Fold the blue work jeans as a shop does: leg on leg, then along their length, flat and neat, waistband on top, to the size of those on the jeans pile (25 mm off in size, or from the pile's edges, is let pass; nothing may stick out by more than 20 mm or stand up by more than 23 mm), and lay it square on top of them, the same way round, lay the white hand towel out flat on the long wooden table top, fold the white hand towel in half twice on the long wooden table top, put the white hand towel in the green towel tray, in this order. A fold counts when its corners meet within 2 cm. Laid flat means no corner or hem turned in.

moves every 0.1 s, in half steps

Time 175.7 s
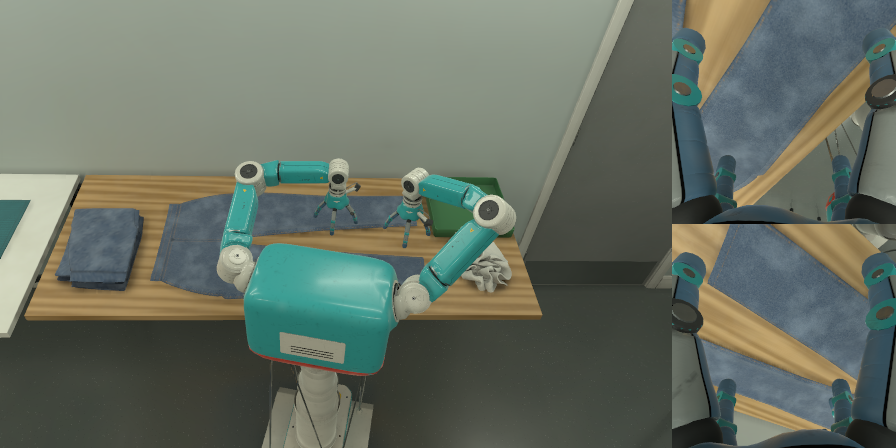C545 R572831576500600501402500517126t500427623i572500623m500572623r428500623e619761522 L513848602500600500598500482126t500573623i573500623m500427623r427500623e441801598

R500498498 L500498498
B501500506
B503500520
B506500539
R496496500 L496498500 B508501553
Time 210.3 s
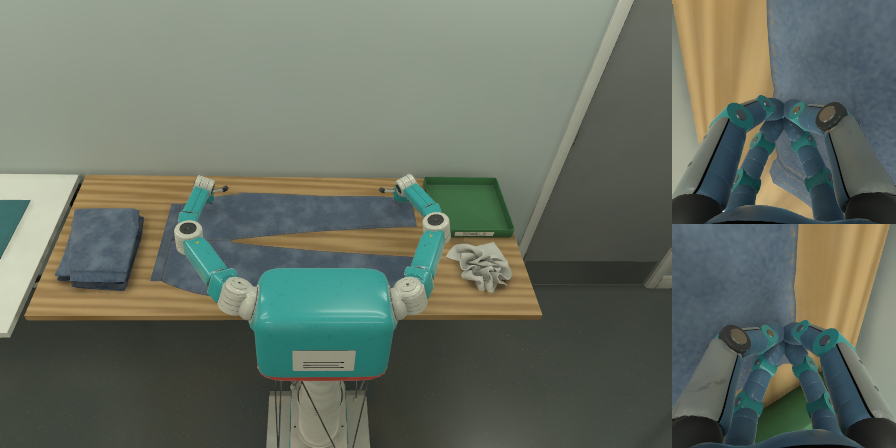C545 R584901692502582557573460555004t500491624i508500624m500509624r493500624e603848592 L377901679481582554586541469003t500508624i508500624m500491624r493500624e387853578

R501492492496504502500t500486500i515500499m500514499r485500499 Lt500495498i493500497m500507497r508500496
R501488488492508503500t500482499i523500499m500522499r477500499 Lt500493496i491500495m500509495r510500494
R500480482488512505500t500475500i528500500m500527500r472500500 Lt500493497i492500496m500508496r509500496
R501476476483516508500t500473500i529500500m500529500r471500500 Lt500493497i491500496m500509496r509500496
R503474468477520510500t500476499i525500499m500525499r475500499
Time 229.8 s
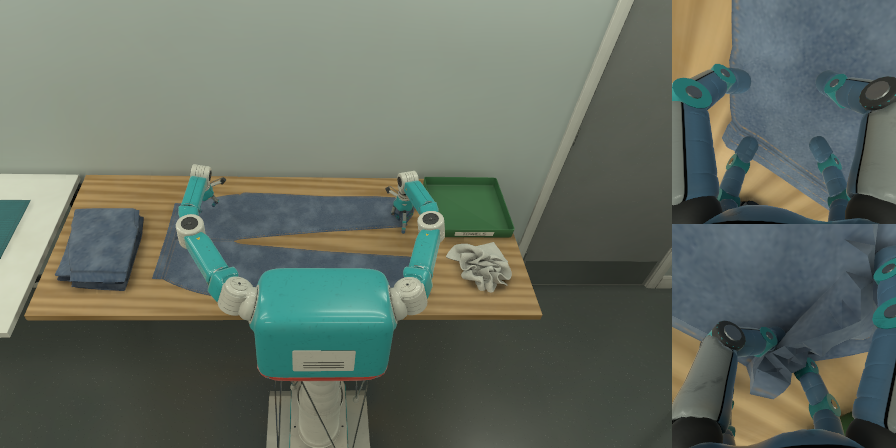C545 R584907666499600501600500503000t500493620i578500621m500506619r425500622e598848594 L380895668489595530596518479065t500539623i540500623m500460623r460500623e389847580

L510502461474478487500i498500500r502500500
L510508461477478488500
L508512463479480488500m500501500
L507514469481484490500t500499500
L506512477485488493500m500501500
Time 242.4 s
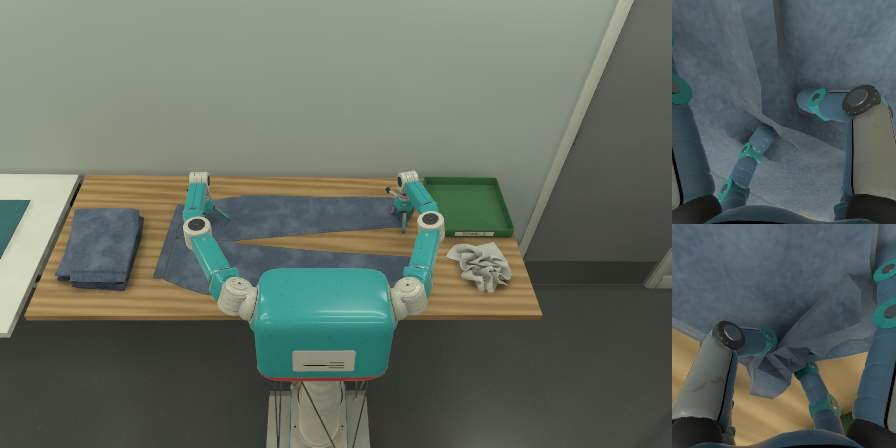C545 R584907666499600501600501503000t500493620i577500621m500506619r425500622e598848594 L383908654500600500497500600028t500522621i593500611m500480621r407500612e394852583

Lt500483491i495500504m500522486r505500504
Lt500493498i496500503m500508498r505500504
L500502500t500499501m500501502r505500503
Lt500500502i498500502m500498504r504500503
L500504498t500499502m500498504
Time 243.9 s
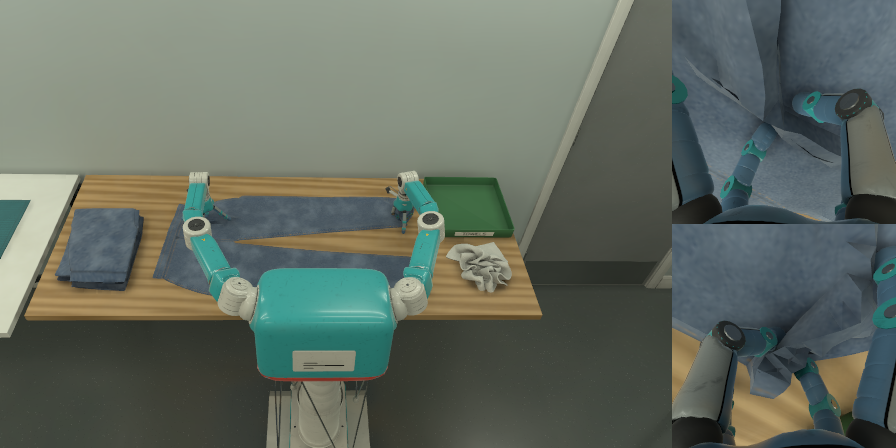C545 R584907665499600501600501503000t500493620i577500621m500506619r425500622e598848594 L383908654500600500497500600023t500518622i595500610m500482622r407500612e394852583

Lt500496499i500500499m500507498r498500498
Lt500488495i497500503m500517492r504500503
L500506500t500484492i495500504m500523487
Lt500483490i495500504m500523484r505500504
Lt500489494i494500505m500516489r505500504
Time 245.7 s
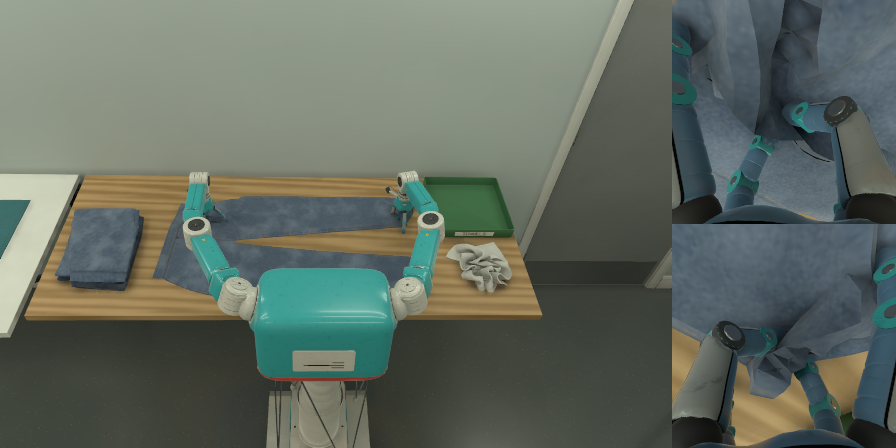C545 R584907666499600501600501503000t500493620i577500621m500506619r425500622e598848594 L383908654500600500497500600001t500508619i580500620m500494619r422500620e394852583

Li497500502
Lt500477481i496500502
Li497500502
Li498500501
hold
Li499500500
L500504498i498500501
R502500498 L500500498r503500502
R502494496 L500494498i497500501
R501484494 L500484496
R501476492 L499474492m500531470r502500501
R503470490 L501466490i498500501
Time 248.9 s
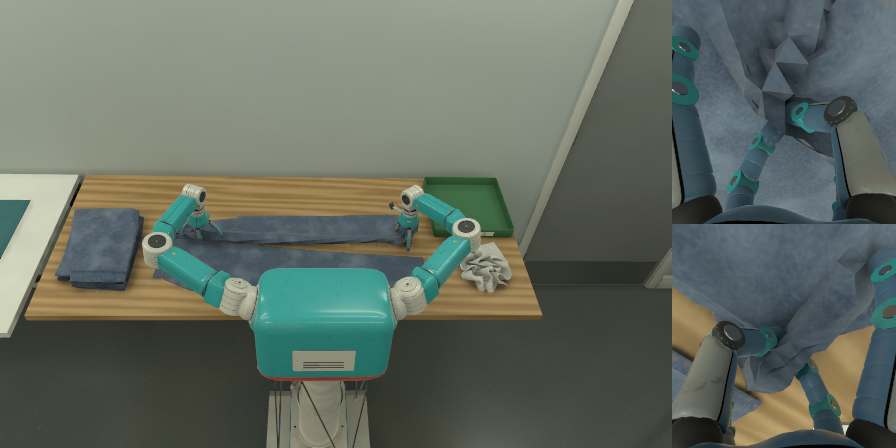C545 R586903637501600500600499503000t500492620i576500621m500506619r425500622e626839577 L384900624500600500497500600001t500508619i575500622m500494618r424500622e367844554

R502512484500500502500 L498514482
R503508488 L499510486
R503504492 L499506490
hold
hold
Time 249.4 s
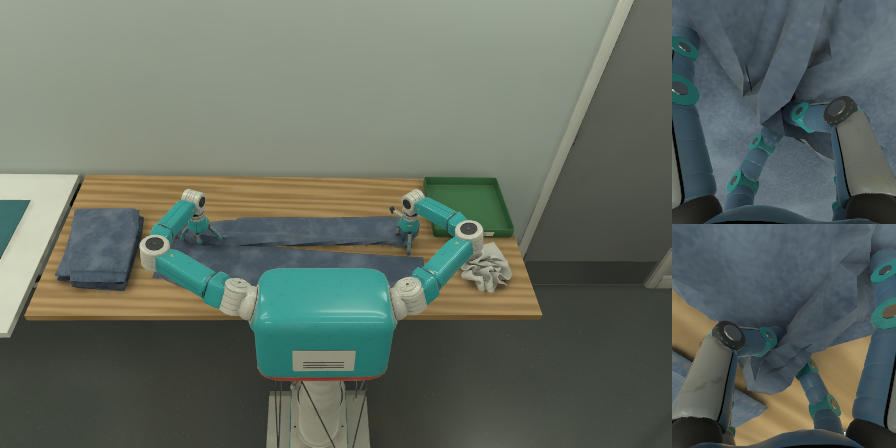C545 R586905634500600500600500503000t500492620i576500621m500506619r425500622e628840575 L384903622501600500497500600001t500508620i575500622m500494618r424500622e365844552

L498498498
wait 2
R502498498t500520483i501500500m500471472r499500500 Lt500480484i501500499m500528474r499500500
Rt500503496i508500496m500490491r491500496 Lt500497496i509500495m500509492r491500496
Rt500477503i514500492m500521503r488500494 Lt500522503i516500490m500478504r486500492
Rt500469504i515500491m500535504r486500491 Lt500531504i515500491m500464505r488500492
R500498498t500466503i513500491m500539505 Lt500533503i511500493m500461505r492500494
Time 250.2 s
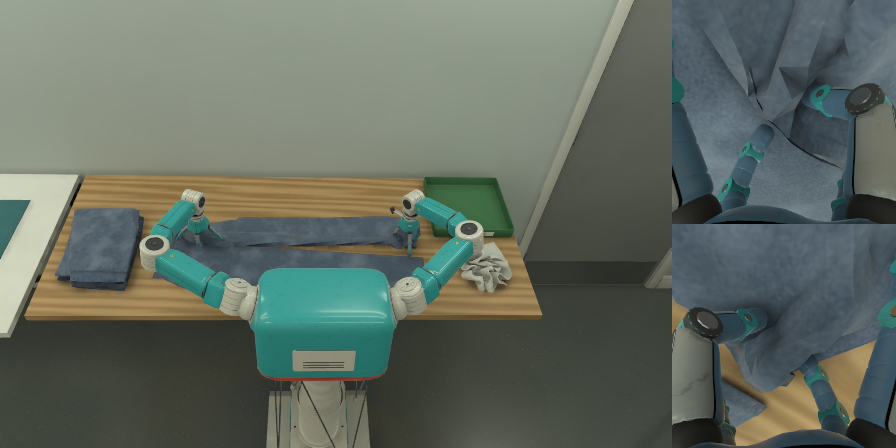C545 R587905634500600500600500503045t500468623i590500614m500527622r411500615e628840575 L383903622500600499497501600045t500531623i590500613m500472623r413500616e365844552

Rt500483501i508500493m500523502r495500496 Lt500517501i507500495m500477502
Rt500495500m500509500r495500496 Lt500506500i505500496m500492500
Ri502500498
Ri503500497 Lr497500497
Rr497500497 Lr497500497
Rr497500497 Lr496500497
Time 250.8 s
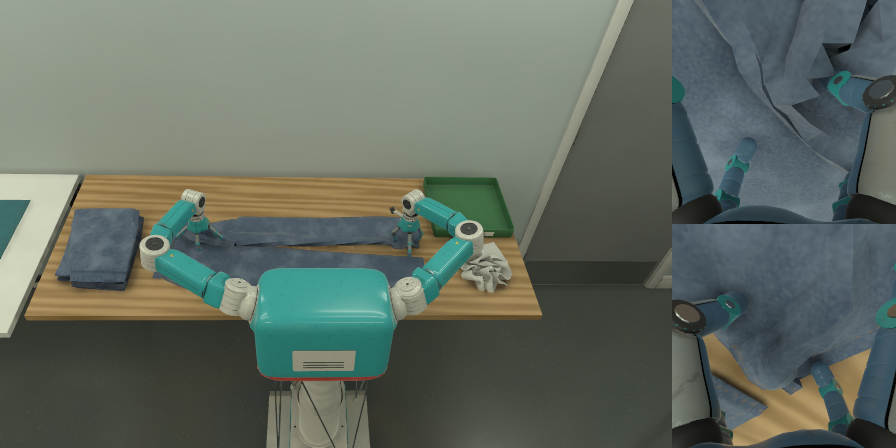C545 R586905634500600500600500503070t500458623i593500611m500542623r406500611e628840575 L384903622500600499497501600070t500542623i596500608m500458623r410500614e365844552

Lr497500497
Rr498500498 Lr496500497
Lr497500497
hold
R500496498t500501500i503500497m500499500r496500497 L500496498t500495500m500505500r496500496
R500492498t500514497i502500499m500481496r497500498 L500494498
R500488498t500527491i499500501m500463486r501500500 L500488498t500497499m500505499
R500482498t500535484i496500503m500454475r505500504 L500482498t500487497i498500502m500519495r497500498
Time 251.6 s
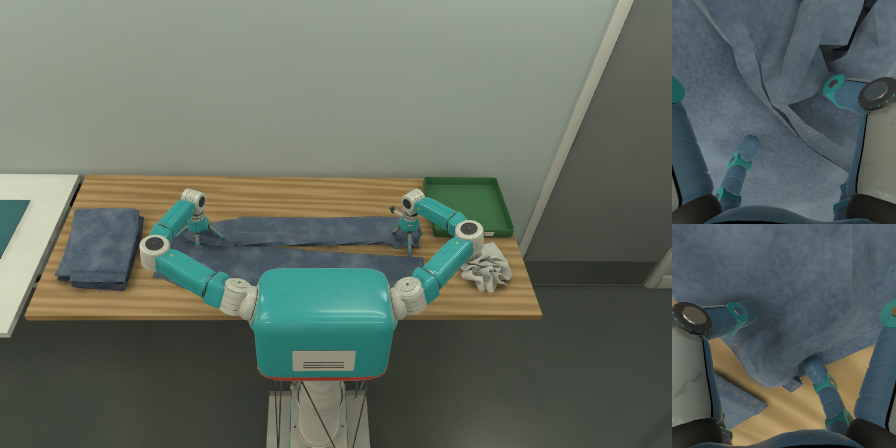C545 R586904634500600500600500503040t500472620i594500611m500525620r406500611e628840575 L384902622500600499497501600062t500538623i596500608m500462623r408500612e365844552

R500478498t500491503i503500498m500512504r497500497 L500478498t500499500i499500500m500501500r497500497
R500474500m500527511r497500497 L502476498502500502500r497500497
R500480500 L502482498i501500499r497500497
R500490498 Li502500498
Li502500498
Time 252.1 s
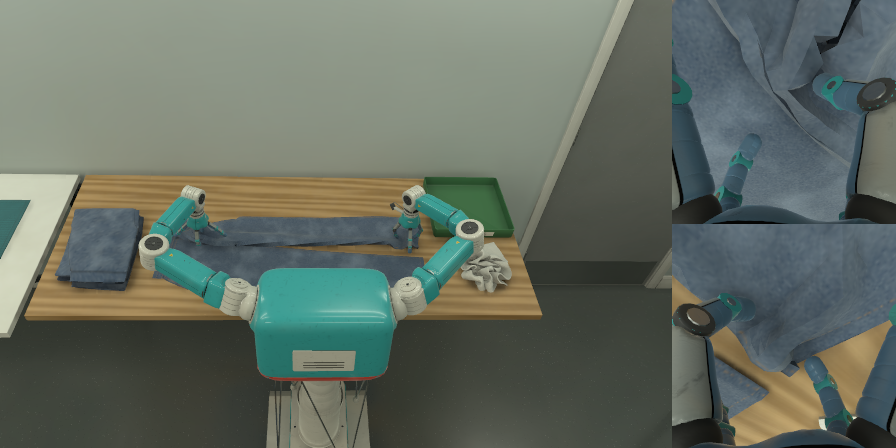C545 R586900634500600500600500503056t500464623i596500609m500533623r410500613e628838575 L384898621500600500497500600058t500536623i593500611m500464623r405500609e365842551

Li503500497
Li502500498
R500496500500502500500 L500494498i502500498
R500494500500506500500 L500492500
R500488502500512500500 L502486502i502500498
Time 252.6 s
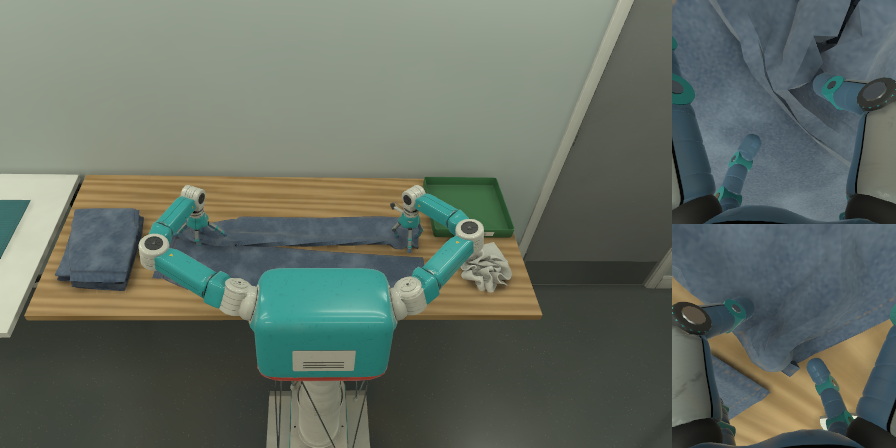C545 R586900634500600500600500501060t500463623i596500608m500536623r410500614e627838575 L384898622500600500497500600059t500536623i592500612m500464623r404500609e365842552

R502484504500516500500 L502482504i505500496
R501482506502522500500 L503478506
R501480508502526500500 L505478508
R501482510500530500500 L505480508
R501488510500534500500 L505484510
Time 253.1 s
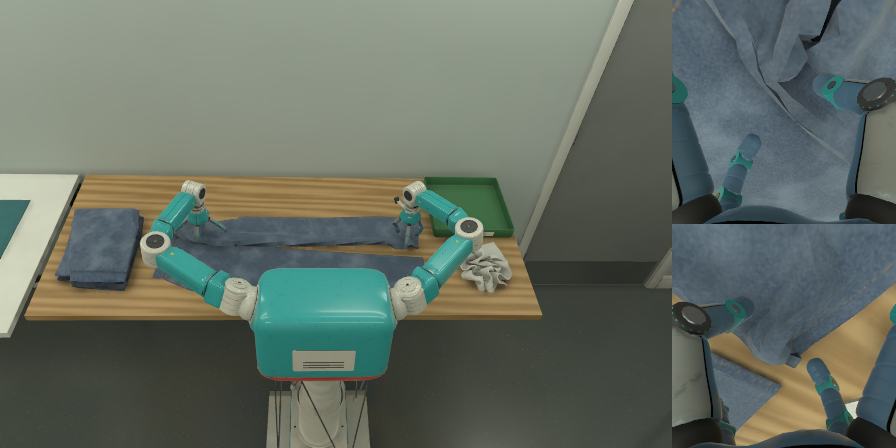C545 R587896636500600500598500480060t500463623i596500608m500536623r410500614e626837576 L385893624500600500497500600059t500536623i595500609m500464623r404500609e367841553

R503492512500536498500 L505488512
R503492514502536498500 L505492514
R503492514502538500500 L505492514
R503494514500538500500 L505492514
R504494516500536500500 L506492515500500500500
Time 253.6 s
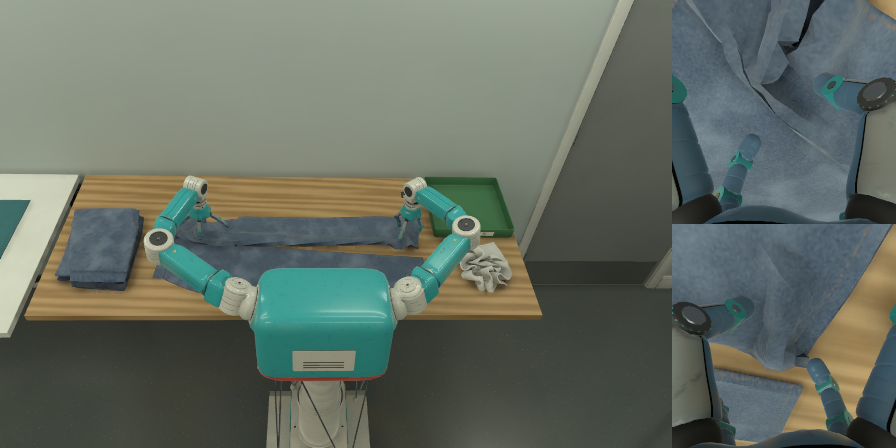C545 R587895640500600500587500450060t500463623i596500608m500536623r410500614e624837578 L386891627500600500497500600059t500536623i596500609m500464623r404500609e369842557

R504494518502536500500 L506494515
R504494518502538500500 L508494515
R504494518500538500500 L508494517
R504494518500536500500 L508494519
R506494519500536498500 L508494521
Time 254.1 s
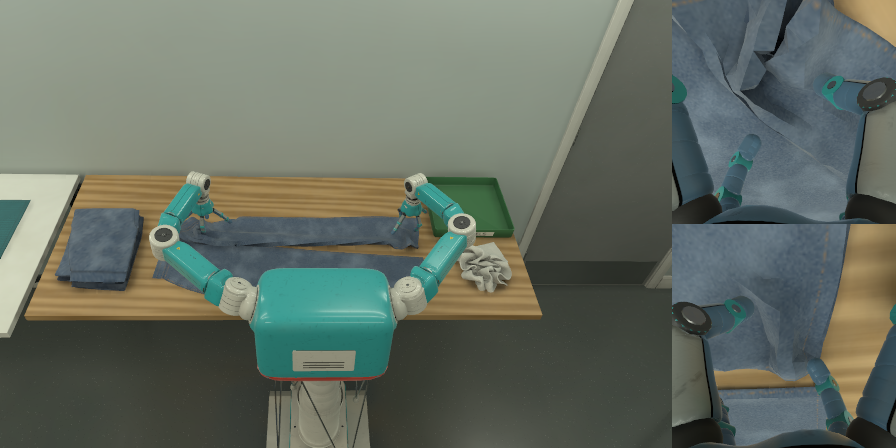C545 R588894646500600500562500422060t500463623i596500608m500536623r410500614e621837580 L388890633500600500497500600059t500536623i596500609m500464623r404500609e372842562

R506494519500536498500 L508494519
R504496522502538500500 L510496521
R504496524502538500500 L508496523500500500500
R504496524500536500500 L510494523
R504494524500536500500 L508496523
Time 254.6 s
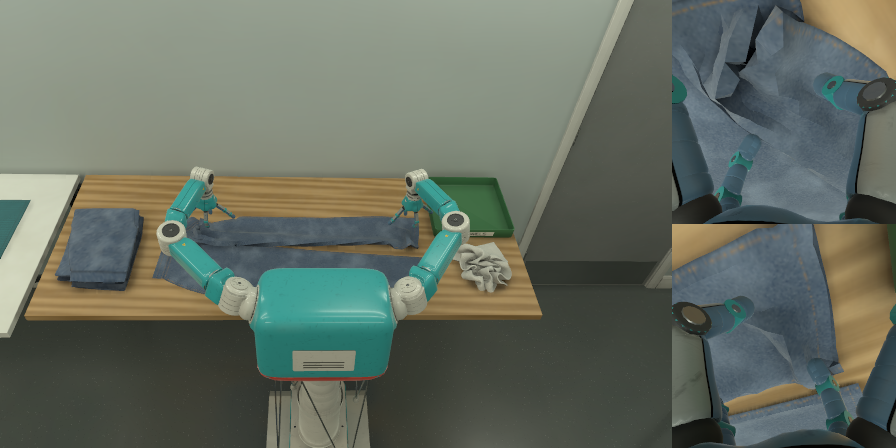C545 R590893652500600500531500405060t500463623i596500608m500536623r410500614e616838584 L390890639500600500497500600059t500536623i596500609m500464623r404500609e377843568

R504494524502534500500 L508496523
R506496519502530500500 L510496521
R506498515500524498500 L508496517
R503496512500518498500 L505496514
R501496510500512500500 L503496510
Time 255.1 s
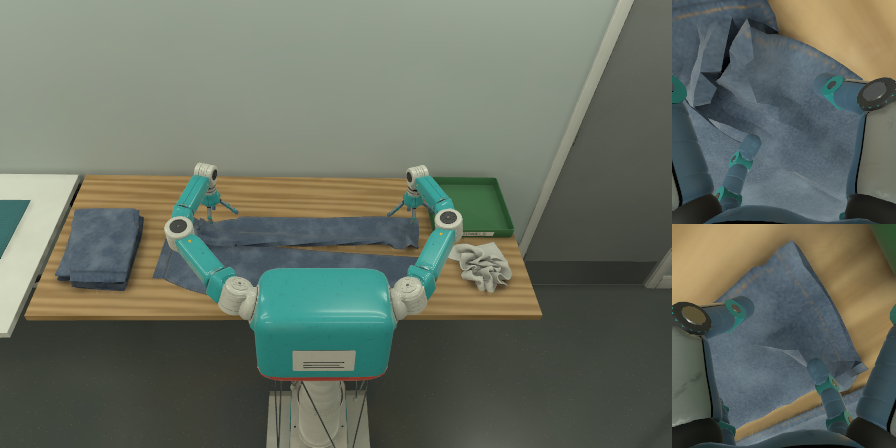C545 R591893657500600500506500400060t500463623i596500608m500536623r410500614e611839587 L393889645500600500497500600059t500536623i596500609m500464623r404500609e382843574

R502498504500508500500
R500498500 L502498500
hold
L500498498
Rt500501500m500499500r494500495 Lt500499500m500501500
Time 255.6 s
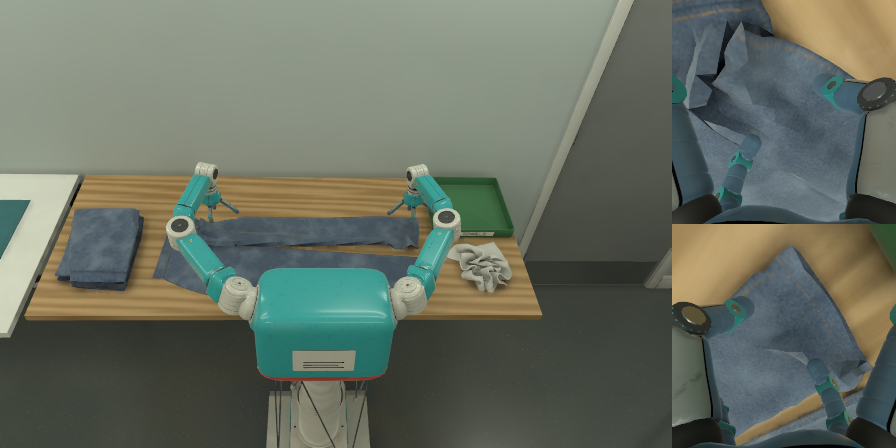C545 R591893658500600499503499400060t500463623i596500608m500536623r410500614e610839588 L393889646500600500497500600059t500536623i596500609m500464623r404500609e383843574

R502496498502502500500t500504499m500496499 Lt500497500m500505499
R502496498502506500500t500511497i497500503m500484496r496500497 L500498498500498500500t500486496i499500501m500521494r503500503
R502498498500514500500t500505499i499500501m500493499r497500497 L502500496500494500500t500495499i500500499m500507499r500500501
R500498498500520500500t500511497i496500503m500485496r501500501 L502502496500492500500t500486496i498500501m500519494r503500503
R500500500500528500500t500495502i501500499m500507502r498500498e496496500 L502504496500490500500t500505502i502500498m500491503r499500499
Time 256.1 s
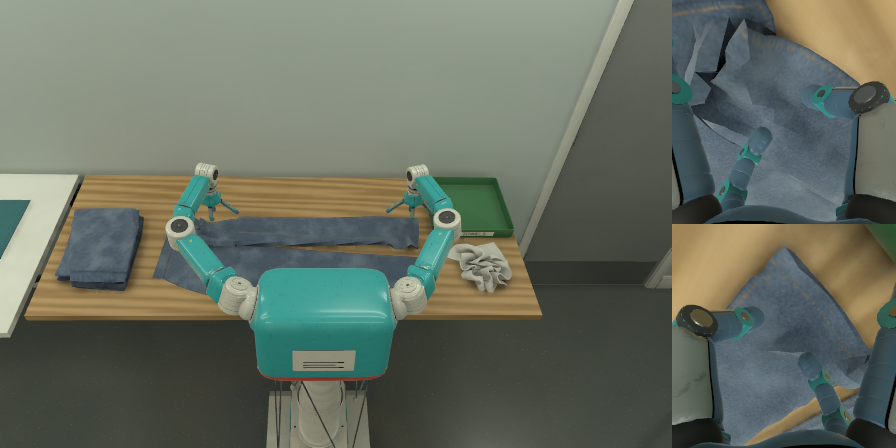C545 R592893658500600500491500400036t500474621i592500612m500523620r405500610e610839588 L393890645500600500493500600030t500524620i592500612m500480619r406500610e382844574

R502500500502534500500t500494502i503500497 L504504496500488500500i502500498
R502500500502536500500 L503508494500486500500i502500498
R504502500500536500500i503500497r498500498 L501510494500486500500i502500498
R502504500500536500500i503500497 L502510496500486500500i502500498
R502504498502538500500 L502512496500486500500i502500498
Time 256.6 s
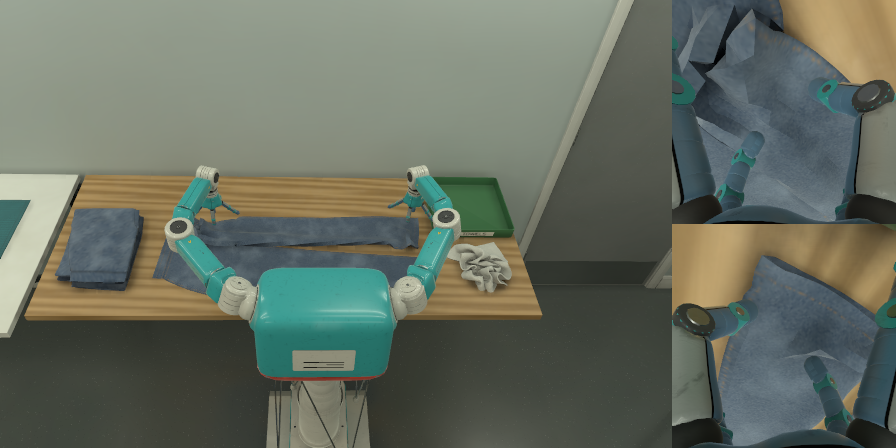C545 R592895659500600500461500408053t500466623i593500611m500533623r406500610e610838588 L394893644500600500482500598051t500532623i592500612m500468623r406500610e382845573

R502504498502538500500 L502512496500486500500
R502504498500536500500 L500512496502486500500
R500506500500532500500 L500514498502488500500
R500508500500528500500 L500516498500490498500
R500510498502520500500 L502516498500492498500
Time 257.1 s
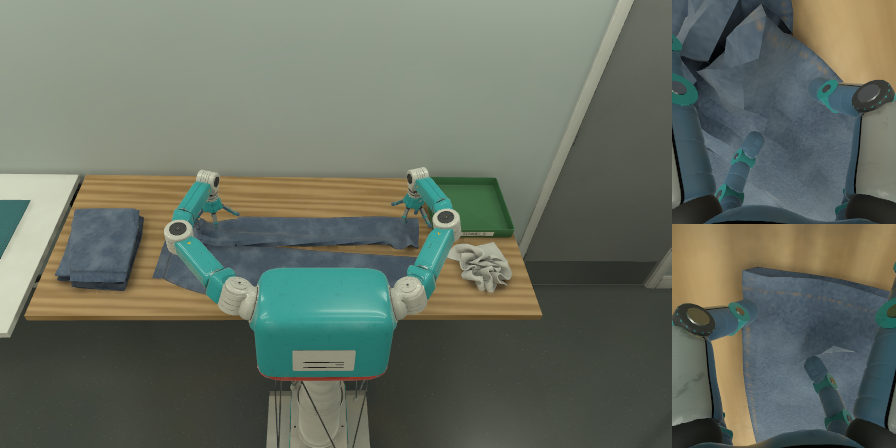C545 R592897659500600500433500426054t500466623i593500611m500533623r405500610e610839588 L394898644501600500469500595051t500532623i590500614m500468623r406500610e381847573

R500514498 L502518498500496500500
R502518498500502500500 L500518498
R500520498 L500520498
R500520498 L500518500
R500516498 L500516498
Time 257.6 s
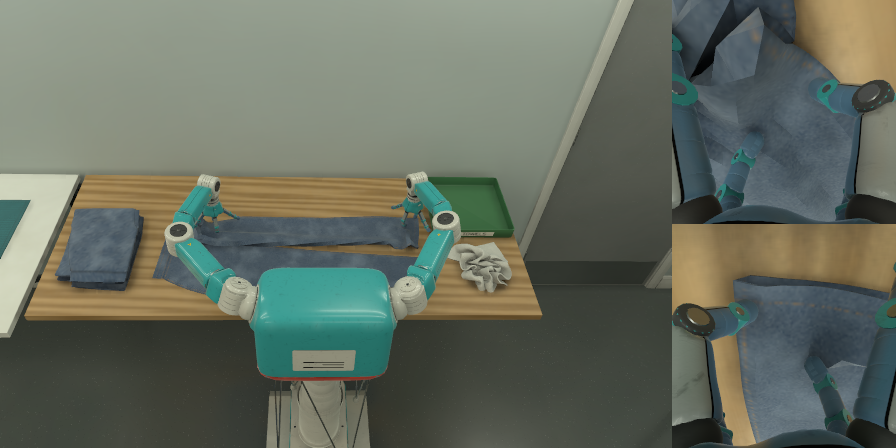C545 R592902659500600500431500428054t500466623i593500611m500533623r405500610e610842588 L394903644500600500468500595051t500532623i590500614m500468623r406500610e381849573

R500512498 L500510498
R500508498 L500506498
L500506498
hold
Lm500498500
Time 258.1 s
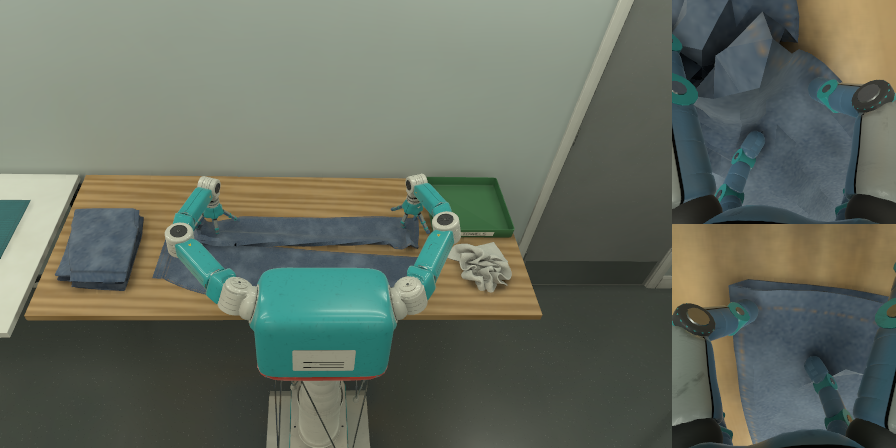C545 R592905659500600500431501428054t500466623i593500611m500533623r405500610e610843588 L394906644500600500468500595050t500532623i590500614m500468623r406500610e381850573

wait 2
R500500498 L500500500m500498501
R500502498 L500502498
R500504498 L500504498m500498501
R500504498 L500504498
R500506498 L502504498r498500498
